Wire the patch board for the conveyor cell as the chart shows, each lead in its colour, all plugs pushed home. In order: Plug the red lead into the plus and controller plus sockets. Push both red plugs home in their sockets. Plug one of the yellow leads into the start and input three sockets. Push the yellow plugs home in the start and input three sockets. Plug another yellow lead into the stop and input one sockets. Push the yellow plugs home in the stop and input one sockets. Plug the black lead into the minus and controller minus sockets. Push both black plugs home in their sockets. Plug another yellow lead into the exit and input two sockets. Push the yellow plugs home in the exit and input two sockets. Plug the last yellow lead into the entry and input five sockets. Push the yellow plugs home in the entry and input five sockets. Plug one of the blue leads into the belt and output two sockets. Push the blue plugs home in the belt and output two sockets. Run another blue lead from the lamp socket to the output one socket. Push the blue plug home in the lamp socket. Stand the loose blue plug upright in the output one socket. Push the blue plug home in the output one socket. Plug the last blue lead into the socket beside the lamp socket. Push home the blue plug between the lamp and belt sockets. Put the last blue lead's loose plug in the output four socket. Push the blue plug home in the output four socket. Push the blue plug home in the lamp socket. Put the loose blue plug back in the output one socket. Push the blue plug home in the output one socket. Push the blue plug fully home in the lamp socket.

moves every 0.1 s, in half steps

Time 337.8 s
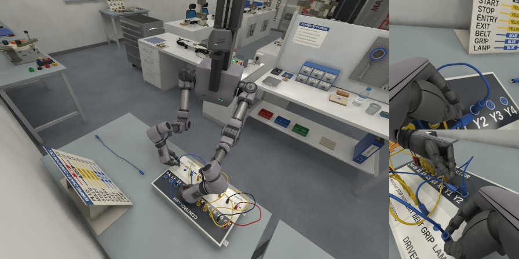C543 R492716403568573506492516402002t513534624i521556626m505544564r488542557l472539552e497714487 L501715363460568561569479569000t512458625i520454624m505455562r488457556l472460551e566676426

hold
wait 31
R498502501t502508498i499490496
R498504501t502509498l500501499
Rm500500499r500500499
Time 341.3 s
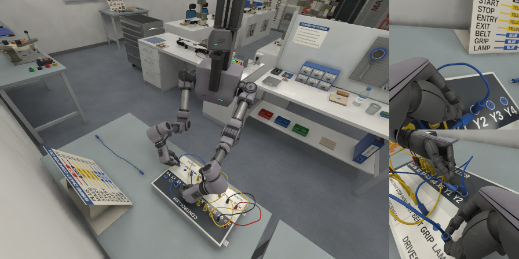C543 R492716403569573506492516402002t513533624i521555626m505544564r488542557l472540552e496714487 L501715363460568561569479569000t512458625i520454624m505455562r488457556l472460551e566676426

hold
Rt502511497
R500500500t503513496i499489495
Rt503515495i499487494
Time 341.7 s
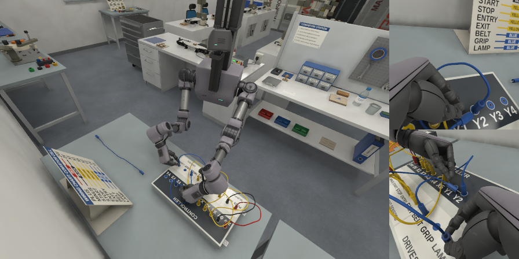C543 R492716403569573506492517402001t512533624i521555625m505544563r488542556l472540551e496714487 L501715363460568561569479569000t512458625i520454624m505455562r488457556l472460551e566676426

Rt503515495i499486494r500501500l500500499
Rt503509498i499491497m500501499
hold
hold
